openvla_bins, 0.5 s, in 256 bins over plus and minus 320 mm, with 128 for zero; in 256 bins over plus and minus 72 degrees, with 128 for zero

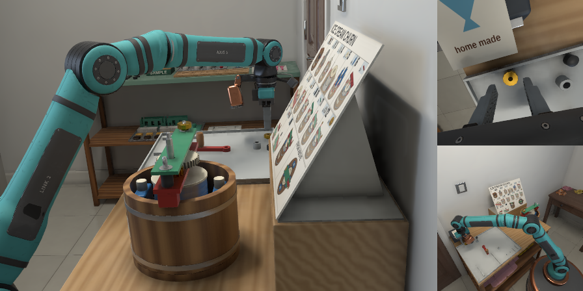R 157 -72 1517, 7 94 32, -13 33 -94, 42. Camera 1284, -7 -95 -32

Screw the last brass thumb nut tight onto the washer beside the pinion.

129 137 131 128 127 128 97
